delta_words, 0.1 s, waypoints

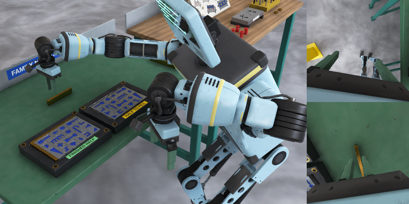R -458 917 1420, 0 100 0, -78 0 62, 24. L 24 721 788, 0 100 0, -37 0 93, 110. Base. Camera 997, 0 57 82, 100 0 0

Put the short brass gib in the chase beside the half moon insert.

R right 10 down 10 away 20 B500499500
